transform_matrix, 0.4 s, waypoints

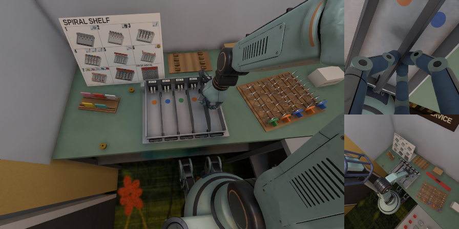R 322 22 75, 4 5 -100, 0 -100 -5, 0, tips 0 -10 146, 6 4 145, -5 4 146. Base. Camera 40 205 602, 42 -4 -90, -9 -100 0
matrix: 0.999 -0.001 0.036 0.322 -0.003 -0.999 0.055 0.022 0.036 -0.055 -0.998 0.075; gripper: 0.000; thumb: 0.000 -0.010 0.146; index: 0.006 0.004 0.145; middle: -0.005 0.004 0.146
base: 0.000 0.000 0.000

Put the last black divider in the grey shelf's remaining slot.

matrix: 1.000 -0.003 0.002 0.322 -0.003 -0.998 0.058 0.022 0.001 -0.058 -0.998 0.059; gripper: 0.009; thumb: 0.000 0.008 0.136; index: -0.011 -0.010 0.132; middle: 0.011 -0.010 0.133
